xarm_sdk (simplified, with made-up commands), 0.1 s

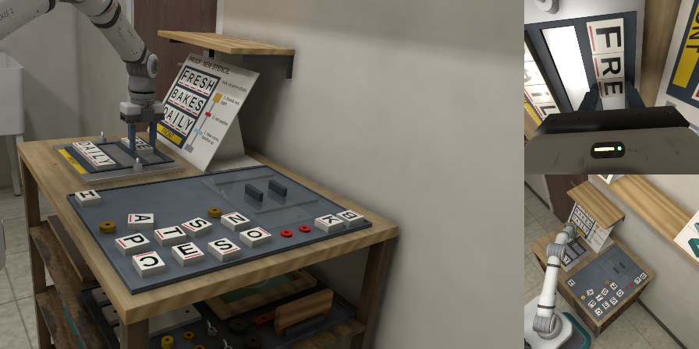R 609 410 35, 0 0 -100, 100 -3 0, 47. Base. Camera 72 -747 434, 61 71 -35, 78 -62 9
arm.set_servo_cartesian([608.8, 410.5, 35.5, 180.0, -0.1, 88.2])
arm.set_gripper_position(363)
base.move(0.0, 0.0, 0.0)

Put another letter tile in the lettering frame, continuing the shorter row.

arm.set_servo_cartesian([609.0, 411.5, 34.2, 180.0, -0.2, 88.2])
arm.set_gripper_position(479)
